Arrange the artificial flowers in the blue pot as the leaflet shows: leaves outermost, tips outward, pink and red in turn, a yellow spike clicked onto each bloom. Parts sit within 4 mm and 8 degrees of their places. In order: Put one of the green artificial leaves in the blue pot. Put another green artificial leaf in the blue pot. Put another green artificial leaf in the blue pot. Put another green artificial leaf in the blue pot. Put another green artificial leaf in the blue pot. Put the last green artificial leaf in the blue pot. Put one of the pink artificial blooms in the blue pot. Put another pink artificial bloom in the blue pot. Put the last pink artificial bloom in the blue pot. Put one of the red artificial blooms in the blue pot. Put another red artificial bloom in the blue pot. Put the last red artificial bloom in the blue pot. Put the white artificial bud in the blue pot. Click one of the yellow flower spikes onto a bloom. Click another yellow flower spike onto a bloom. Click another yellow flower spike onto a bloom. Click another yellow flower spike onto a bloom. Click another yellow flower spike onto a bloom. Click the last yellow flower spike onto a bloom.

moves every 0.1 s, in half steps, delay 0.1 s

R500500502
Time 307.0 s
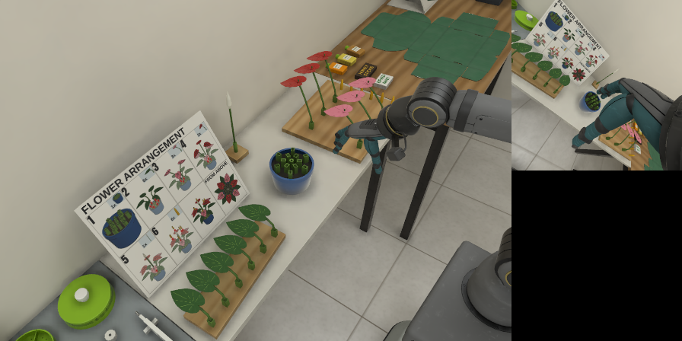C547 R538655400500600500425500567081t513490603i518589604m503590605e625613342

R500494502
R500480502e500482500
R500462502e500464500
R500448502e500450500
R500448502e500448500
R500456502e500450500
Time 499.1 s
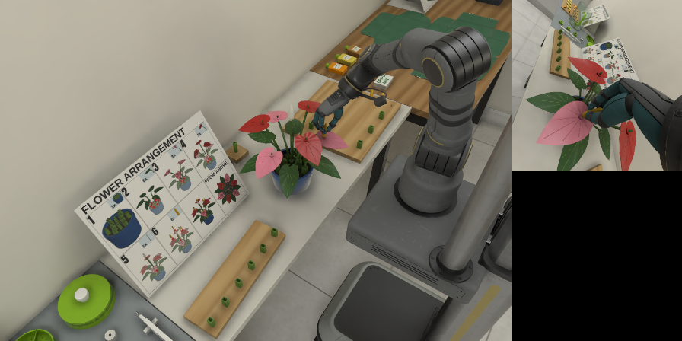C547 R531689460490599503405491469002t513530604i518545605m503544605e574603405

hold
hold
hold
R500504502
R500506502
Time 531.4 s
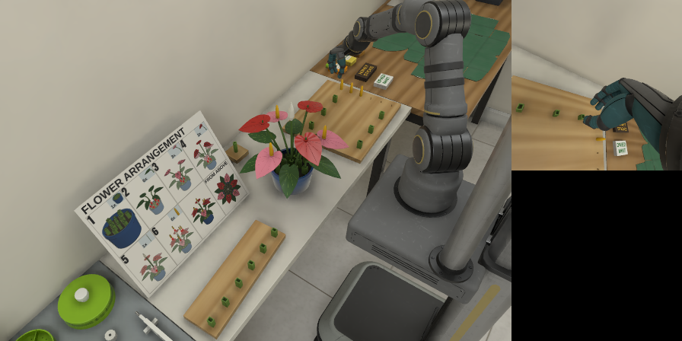C547 R552699539498600495461504592022t513522605i518557605m504557605e585612452

R605568592507544495500
R598572583508540497500
R582576567506532497500
R560572550506522499500
R535552529504512499500
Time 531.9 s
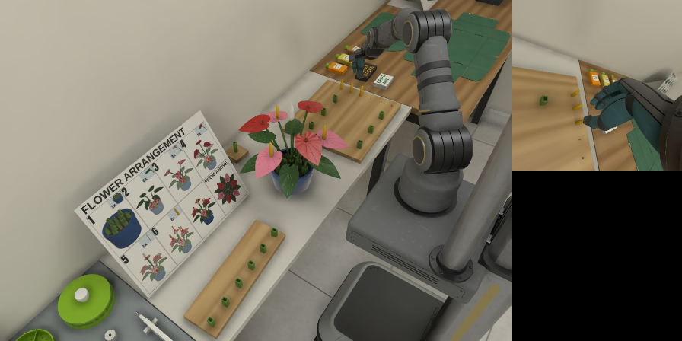C547 R574715558500600499491501600022t513522605i518557605m504557605e584626467

hold
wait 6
R498500500
hold
hold
R502520500
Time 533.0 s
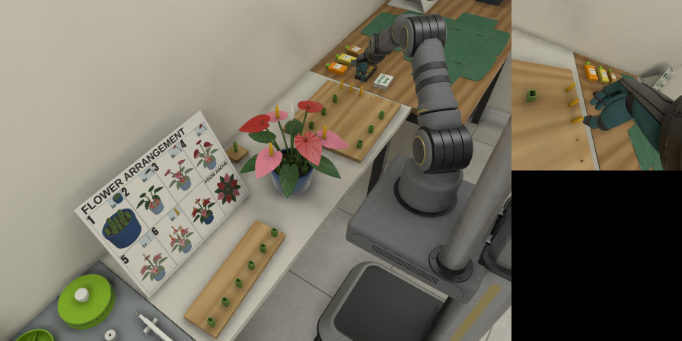C547 R576719560500600500493500600022t513522605i518557605m504557605e584628469

R506540503
R507560505
R507566505
R506562503
R504550501
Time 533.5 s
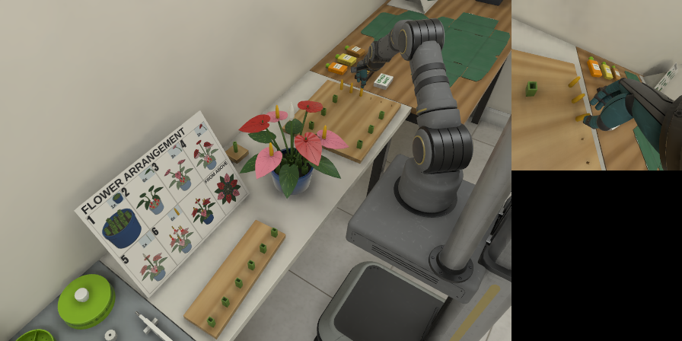C547 R577729560500600500494500600022t513522605i518557605m504557605e585635473

R502530500
hold
hold
R500500500500502500500
hold
